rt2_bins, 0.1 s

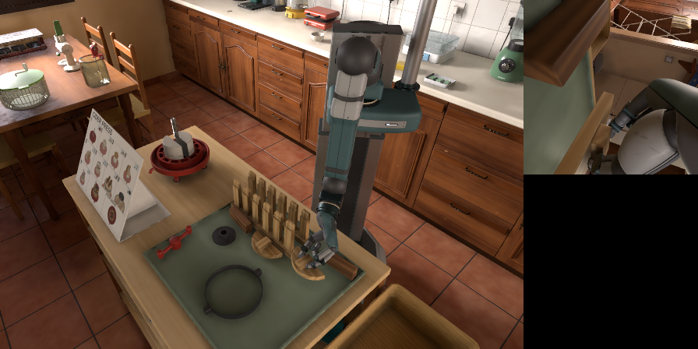R 610 -131 903, 50 -66 -56, 80 60 0, 11, tips 15 28 124, 16 65 125, 7 44 64. Base. Camera 1242 -128 1715, -76 -15 -63, -17 98 -2

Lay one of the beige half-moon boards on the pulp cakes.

0 130 115 146 128 128 123 255 128 128 128 128 128 128 128 128 128 128 128 128
